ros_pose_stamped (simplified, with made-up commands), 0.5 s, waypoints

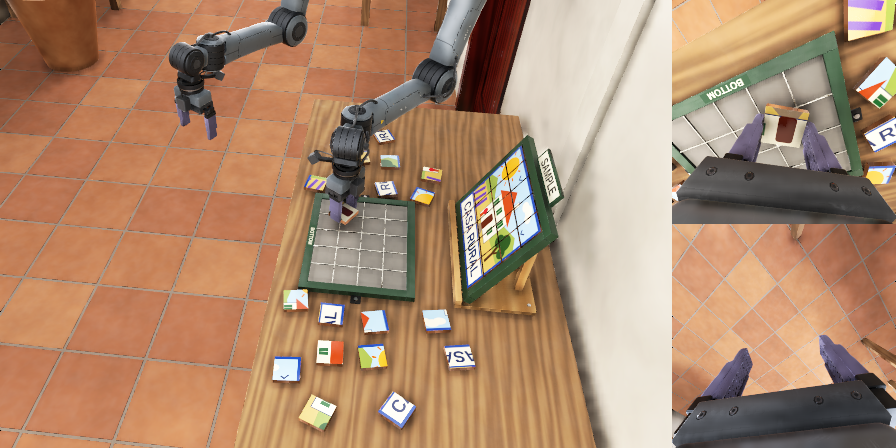R 539 -293 945, 0 0 -100, 0 100 0, 94. L 524 196 899, 0 -1 -100, -100 6 0, 54. Base. Camera 1393 754 1873, -59 -39 -71, -58 81 3
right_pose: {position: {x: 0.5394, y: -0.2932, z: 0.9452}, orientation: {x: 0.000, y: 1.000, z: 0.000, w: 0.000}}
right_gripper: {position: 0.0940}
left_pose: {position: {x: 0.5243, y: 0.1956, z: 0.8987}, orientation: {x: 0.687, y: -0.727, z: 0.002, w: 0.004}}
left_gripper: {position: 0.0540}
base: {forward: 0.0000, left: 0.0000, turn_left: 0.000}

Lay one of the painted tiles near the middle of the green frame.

right_pose: {position: {x: 0.5395, y: -0.2932, z: 0.9452}, orientation: {x: 0.000, y: 1.000, z: 0.000, w: 0.000}}
left_pose: {position: {x: 0.5653, y: 0.2455, z: 0.8943}, orientation: {x: 0.863, y: -0.505, z: 0.002, w: 0.002}}
left_gripper: {position: 0.0440}
base: {forward: -0.0006, left: -0.0001, turn_left: 0.000}
